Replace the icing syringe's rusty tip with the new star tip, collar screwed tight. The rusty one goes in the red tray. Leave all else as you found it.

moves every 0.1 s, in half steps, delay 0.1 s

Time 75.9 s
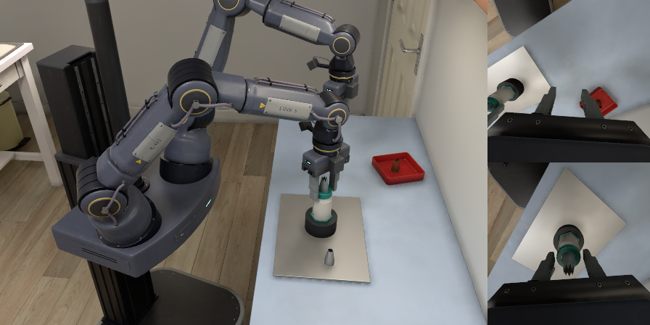C534 R543681477500600500569500572052e470598458 L560663535500600499565501576046e490583565

R497498500500390500500
R499500499500408500500
R499500499500432500482
R497500500500460500500
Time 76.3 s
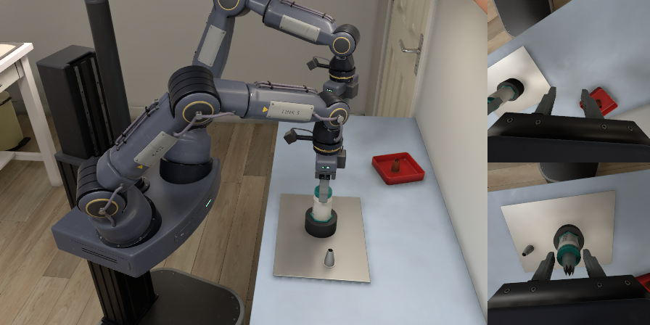C534 R543681478500600500504500600052e472600453 L560663535500600499565501576046e490583565

R496498498500480500500
hold
hold
hold
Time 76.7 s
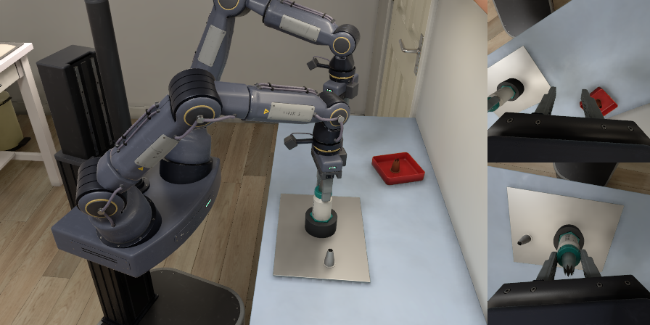C534 R543681478500600500490500600041e472600452 L560663535500600499565501576046e490583565

R497498500
R497498500500500500490
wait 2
R497498500500530500500
R497498500500554500500
R497498500500548500500
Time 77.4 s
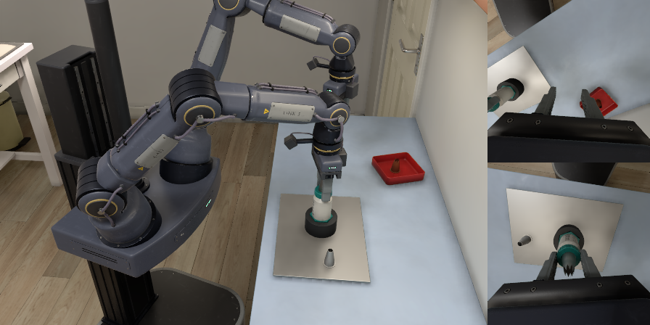C534 R543681478500600500504500600041e471599454 L560663535500600499565501576046e490583565

R497498500500532500500
R497498500500544500500
R497498500500566500500
R497498500500570500500
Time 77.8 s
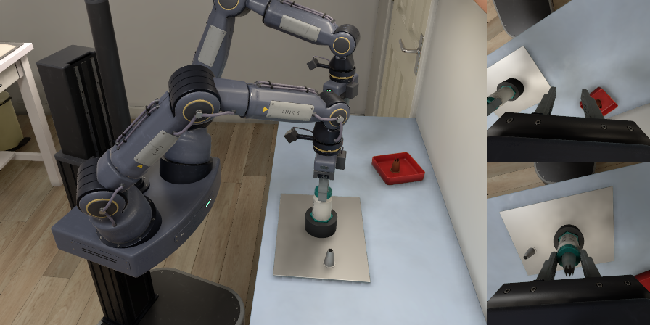C534 R543681478500600500536500593041e471599457 L560663535500600499565501576046e490583565

R497498500500556500500
R497498500500546500500
R497498500501538499500
R497498500500532500500
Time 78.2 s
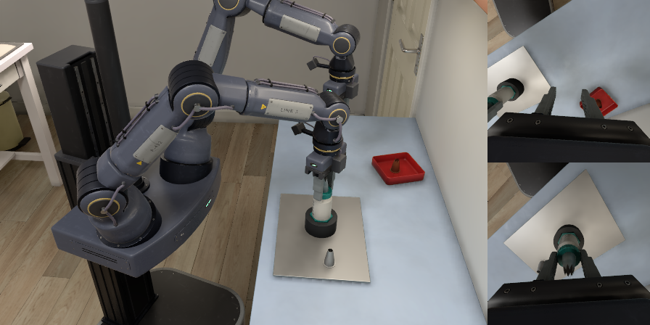C534 R543681478500600500569500573041e470598459 L560663535500600499565501576046e490583565

R497498500500530500500
R497498500500524500500
R497498500500498500500
hold
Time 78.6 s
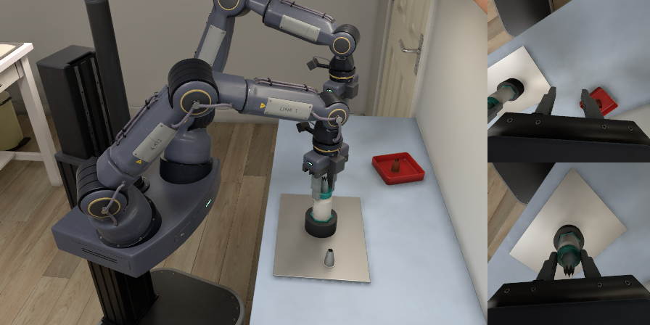C534 R543681478500600500578500562042e470598460 L560663535500600499565501576046e490583565

hold
hold
hold
R499498499500500500525
hold
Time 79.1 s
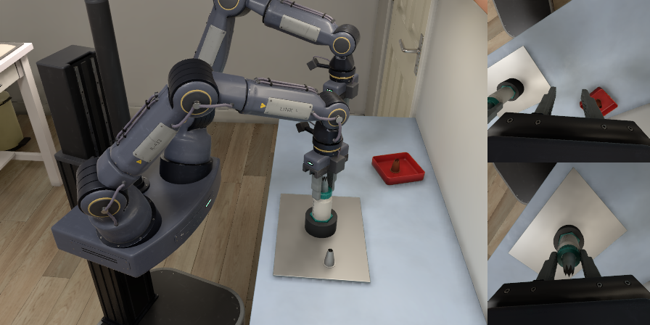C534 R543681478499600500576501565041e470598460 L560663535500600499565501576046e490583565

hold
hold
hold
hold
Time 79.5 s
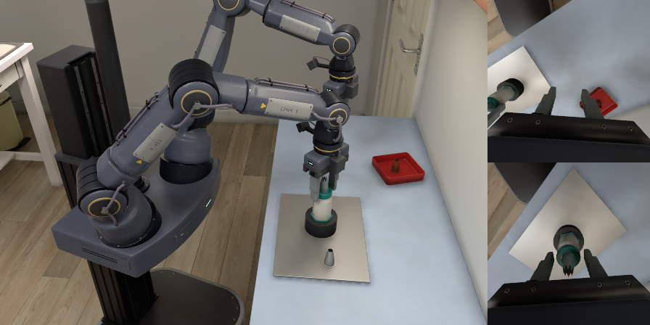C534 R543681478499600500576501565066e470598460 L560663535500600499565501576046e490583565

R496496498
R496482498500496500500
R497464500500492500500
R497436500501484499500
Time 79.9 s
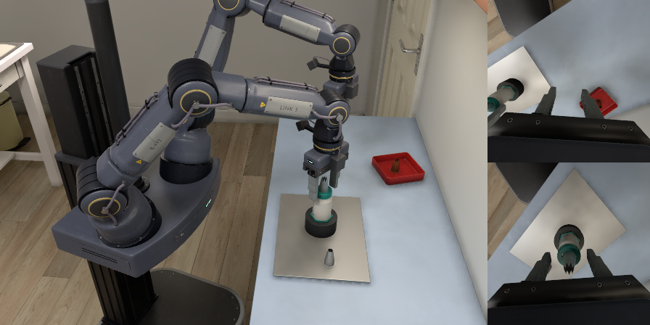C534 R543677478499600500574501567066e470597460 L560663535500600499565501576046e490583565

R495416497500480500500
R481408485500476500500
R463416471500472500500
R442440450500470500500
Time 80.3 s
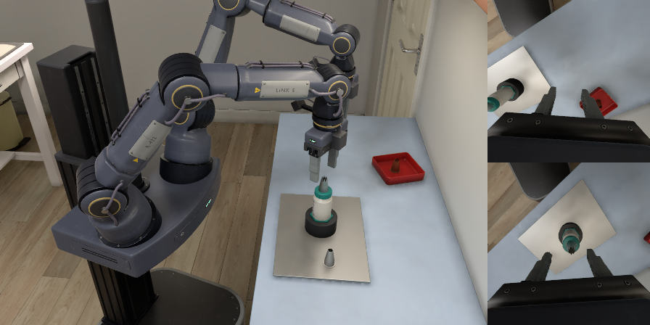C534 R539660475500600500562500579066e463592457 L560663535500600499565501576046e490583565

R427466439500472500500
R423480435500476500500
R427484439500478500500
R443488451500484500500
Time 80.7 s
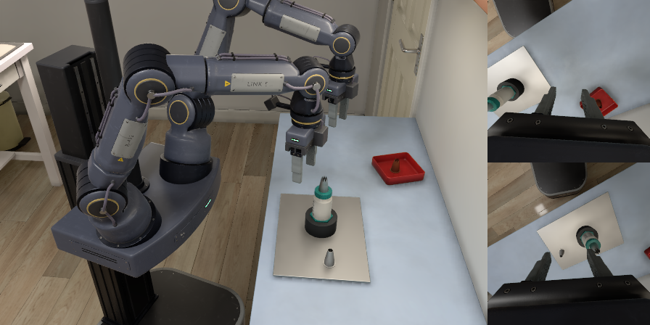C534 R525655463500600500547500589066e448584447 L560663535500600499565501576046e490583565

R459492466500488500500
R478496485
hold
R497498500
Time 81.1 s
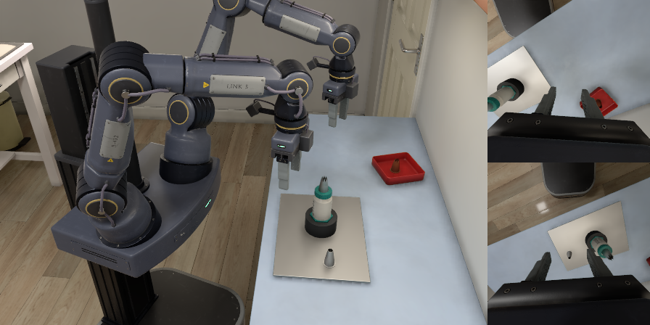C534 R520654458500600500542500591066e443583444 L560663535500600499565501576046e490583565

hold
hold
hold
hold
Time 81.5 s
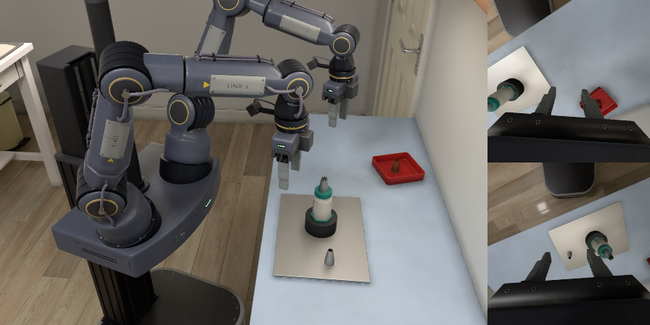C534 R520654458500600500542500591066e443583444 L560663535500600499565501576046e490583565

hold
hold
hold
hold
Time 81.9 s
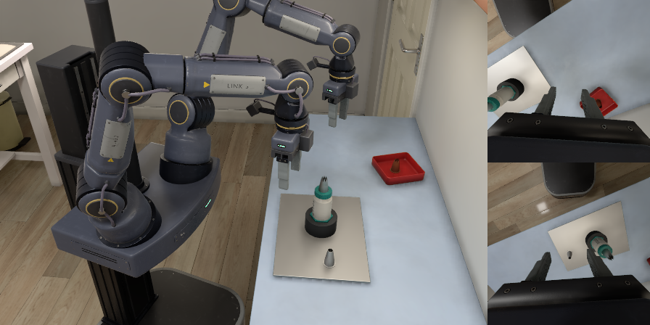C534 R520654458500600500542500591066e443583444 L560663535500600499565501576046e490583565

done
